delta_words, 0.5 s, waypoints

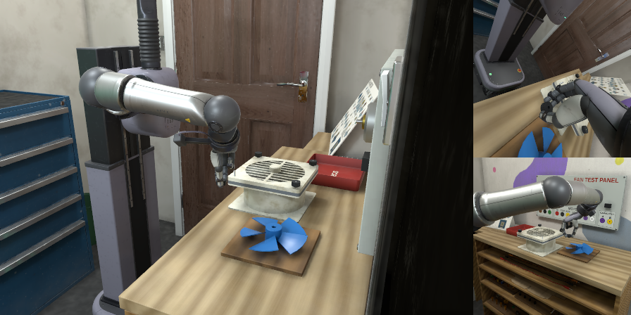R -35 324 778, 0 100 0, 5 0 100, 15, tips 12 25 104, 20 52 105, 5 52 105, -9 37 47. Base. Camera 463, 0 33 94, 100 0 0

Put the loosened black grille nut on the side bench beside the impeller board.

R left 24 down 51 near 106 cw 57 close 14t500513497i498495498m500492497r500500500
